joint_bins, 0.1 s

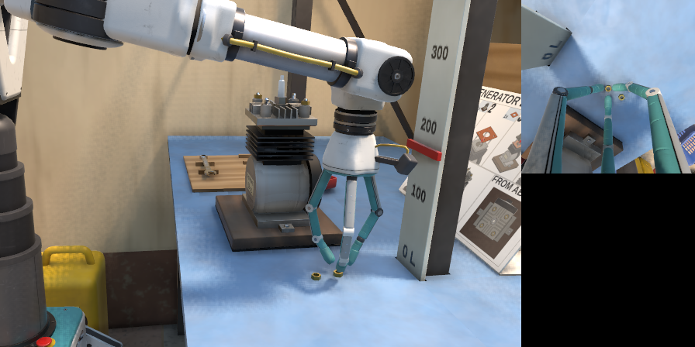R joints 84 49 -92 55 -90 79 -12, 661 -401 787, 0 0 -100, -95 -31 0, 18, tips 0 -16 200, 14 8 199, -13 8 199. Torso joints 311. Camera 443 -1052 1121, 13 95 -29, 99 -12 5

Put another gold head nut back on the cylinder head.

127 128 128 128 128 127 132 27 128 128 128 128 128 128 128 128 128 128
